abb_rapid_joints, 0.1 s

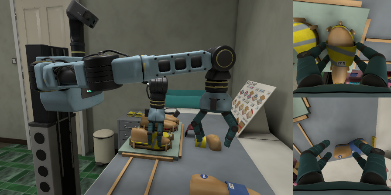R joints 94 25 -85 44 -93 96 -146, 630 -251 163, 1 0 -100, 97 -25 1, 56, tips 19 -36 131, 19 36 131, -19 36 131, -19 -36 131. L joints 86 2 -93 80 -91 86 -9, 431 -76 70, -4 -1 -100, 6 -100 1, 66, tips 19 39 130, 19 -43 131, -19 -37 131, -19 36 131. Torso joints 644. Base. Camera 549 -775 366, -21 96 -17, 98 22 0
T_ROB_R: MoveAbsJ [93.6,24.7,-85.0,44.2,-92.5,96.1,-146.3], vmax, fine, tool0;
T_ROB_R: g_MoveTo 55.8;
T_ROB_R: Set_thumb [18.7,-36.1,131.0];
T_ROB_R: Set_index [18.6,35.8,131.3];
T_ROB_R: Set_middle [-18.6,36.3,131.2];
T_ROB_R: Set_ring [-18.6,-36.1,131.2];
T_ROB_L: MoveAbsJ [86.5,2.0,-93.1,79.5,-90.6,86.0,-9.1], vmax, fine, tool0;
T_ROB_L: g_MoveTo 66.1;
T_ROB_L: Set_thumb [18.6,39.3,130.4];
T_ROB_L: Set_index [18.6,-43.0,131.2];
T_ROB_L: Set_middle [-18.6,-36.7,131.2];
T_ROB_L: Set_ring [-18.6,35.6,130.8];
Set_torso [643.9];
Set_base [0.0,0.0,0.0];

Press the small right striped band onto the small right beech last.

T_ROB_R: MoveAbsJ [93.6,24.6,-85.1,44.0,-92.5,96.1,-146.3], vmax, fine, tool0;
T_ROB_R: g_MoveTo 56.1;
T_ROB_R: Set_thumb [18.8,-36.0,131.1];
T_ROB_R: Set_index [18.6,36.9,131.1];
T_ROB_R: Set_middle [-18.6,36.7,131.2];
T_ROB_R: Set_ring [-18.6,-36.8,131.2];
T_ROB_L: MoveAbsJ [86.2,1.9,-93.3,79.2,-90.7,85.8,-9.2], vmax, fine, tool0;
T_ROB_L: g_MoveTo 51.5;
T_ROB_L: Set_thumb [18.6,27.3,129.4];
T_ROB_L: Set_index [18.6,-24.0,129.2];
T_ROB_L: Set_middle [-18.6,-19.2,128.2];
T_ROB_L: Set_ring [-18.6,18.6,127.8];
